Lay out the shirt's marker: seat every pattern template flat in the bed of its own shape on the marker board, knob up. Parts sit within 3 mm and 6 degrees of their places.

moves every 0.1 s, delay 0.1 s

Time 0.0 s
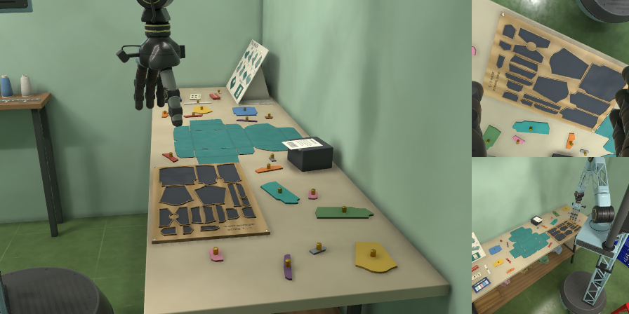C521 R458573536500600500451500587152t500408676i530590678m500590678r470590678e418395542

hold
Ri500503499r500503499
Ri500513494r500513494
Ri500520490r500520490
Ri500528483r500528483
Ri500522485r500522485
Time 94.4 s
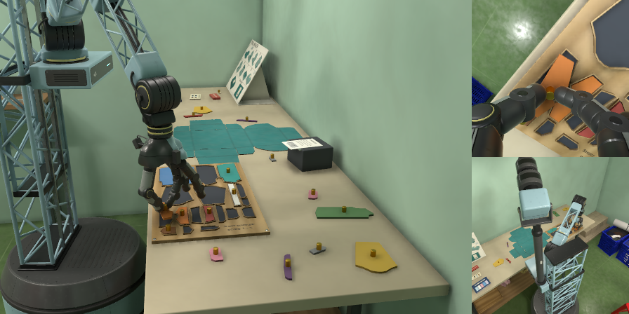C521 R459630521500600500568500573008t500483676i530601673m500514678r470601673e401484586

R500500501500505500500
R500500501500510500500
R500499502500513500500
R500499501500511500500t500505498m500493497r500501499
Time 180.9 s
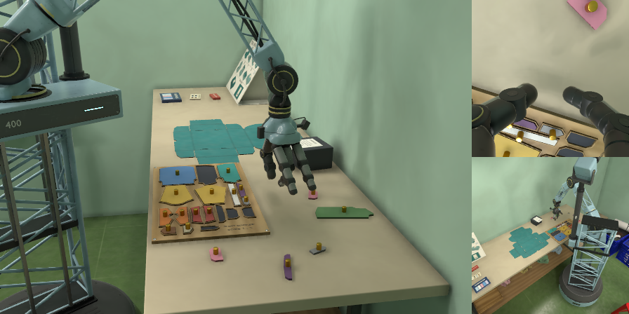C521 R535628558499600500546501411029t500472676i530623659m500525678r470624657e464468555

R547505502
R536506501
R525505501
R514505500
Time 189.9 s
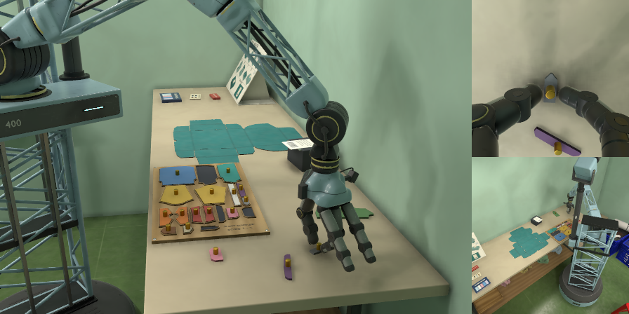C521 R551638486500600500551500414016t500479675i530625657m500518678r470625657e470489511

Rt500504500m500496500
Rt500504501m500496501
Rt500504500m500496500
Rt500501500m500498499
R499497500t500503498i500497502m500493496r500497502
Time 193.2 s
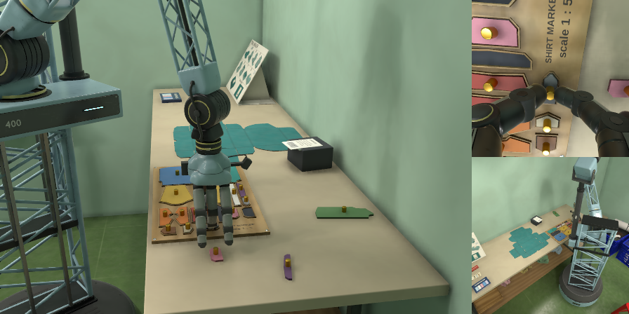C521 R488635508500600500517500401007t500484675i530599675m500514677r470599675e451457523

hold
hold
hold
Rt500504499m500493498
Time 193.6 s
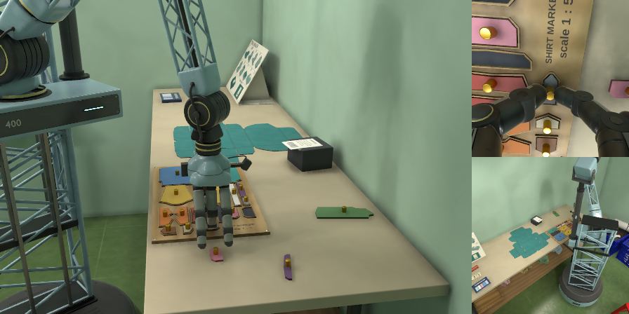C521 R488635508500600500517500401007t500484675i530599675m500514677r470599675e451457522

Rt500501500m500499500
R500499500t500499500m500501500
hold
Rt500499499m500501499
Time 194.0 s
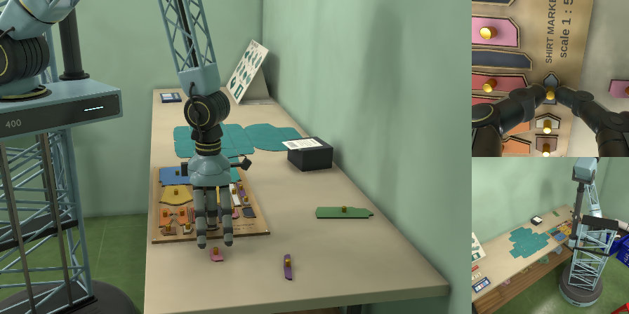C521 R488635508500600500517500401010t500483675i530599675m500516678r470599675e451457523

R500498500t500499500
R500496500t500495500i500502499m500505500r500502499
R500494499t500490500i500513492m500509500r500513492
R500491495t500491501i500514491m500508501r500519488
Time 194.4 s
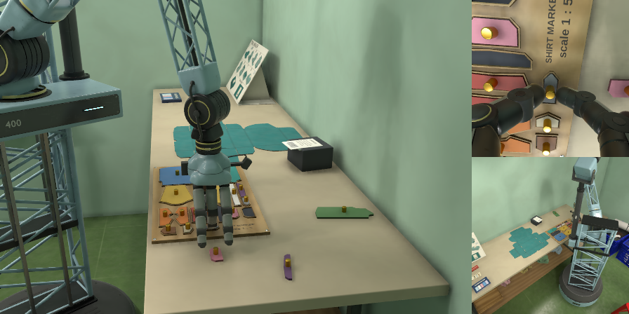C521 R488634508500600500517500401015t500480675i530600675m500518677r470600674e450456523

R502489489i500514491r500518487
R504488477500499500500i500513490r500512491
R505490465t500499500i500511491m500501500r500508493
R507495456500498500500i500505495m500501500e492504470
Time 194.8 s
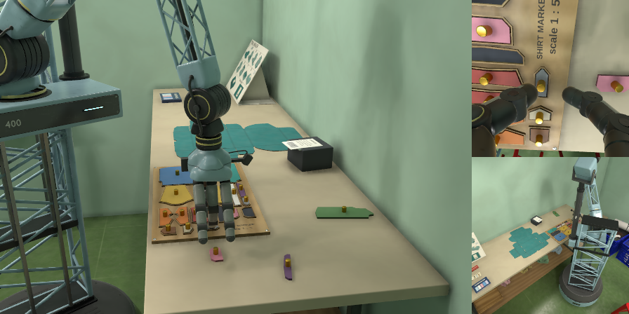C521 R489630501500600500518500402028t500473676i530618663m500524678r470621661e447454519

R507501454i500505496r500502498
R506505461500499500500i500503497
R505505472500499500500i500506494r500503497
R503504484i500505496r500505496
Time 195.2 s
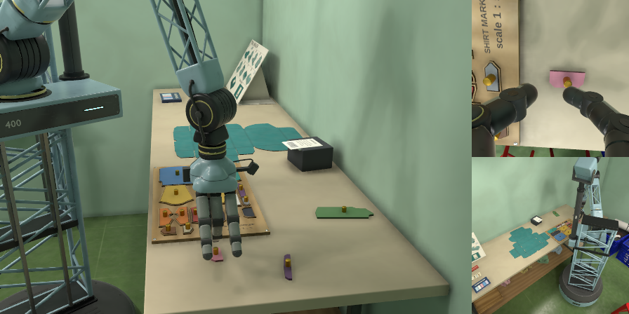C521 R492630485500600500520500402029t500473676i530619662m500525678r470621660e446458508

R501503492i500506495
R500502497i500503497
Ri500504496
hold
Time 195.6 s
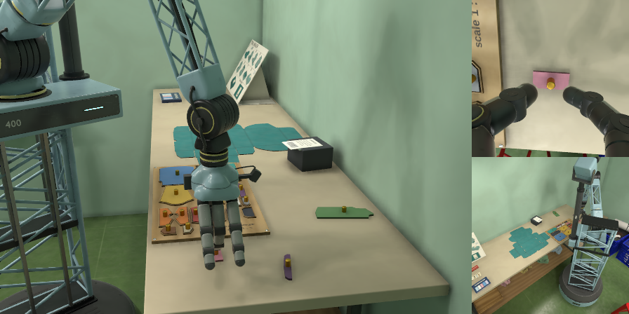C521 R492632481500600500520500402029t500473676i530622659m500525678r470623659e446459506

hold
R500505500t500502500m500499500r500502498
R500511501t500505500m500495500
R500513501
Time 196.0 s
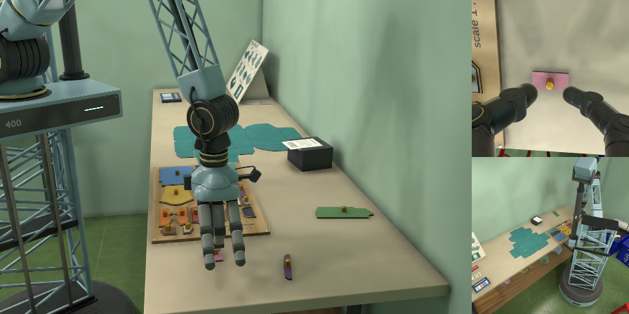C521 R492633481500600500520500402028t500473676i530625657m500525678r470623659e447461506

R500511500t500505500m500495500r500502498
R500508499t500505500m500495500
R500506500t500505500m500495500
Rt500505500m500495500
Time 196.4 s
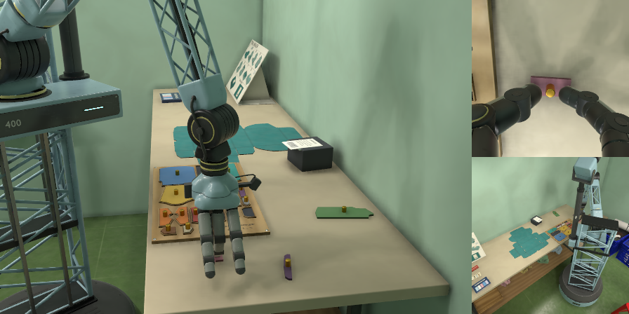C521 R492637481500600500520500402016t500479676i530625657m500519678r470622659e449463505

Rt500504500m500495500
Rt500505500m500499500
Rm500501500
Rt500501500m500497499
